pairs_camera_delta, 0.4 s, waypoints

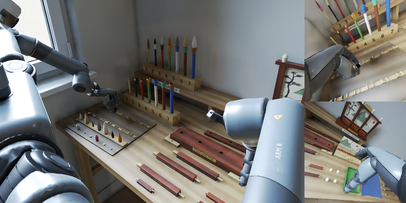R 260 164 597, 5 87 49, 87 -28 41, 96, tips 17 -13 122, 29 106 123, 6 107 125, -18 107 121. L -190 33 1249, 25 86 45, -59 50 -63, 3, tips 16 -33 123, 25 -61 125, 6 -44 68, -13 -41 60. Base. Camera 711, -5 -87 -49

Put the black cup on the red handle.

R: position x=+0 y=+0 z=+0 thumb thumb_x=+0 thumb_y=+0 thumb_z=+0 | L: position x=+0 y=-3 z=+1 rotation rx=-1.7 ry=+0.6 rz=-3.0 grip=-3 thumb thumb_x=+1 thumb_y=-4 thumb_z=-1 index index_x=+0 index_y=+4 index_z=-1 middle middle_x=+0 middle_y=+0 middle_z=-1 ring ring_x=+0 ring_y=-1 ring_z=-1 | base forward=+0 left=+0 turn_left=+0.0
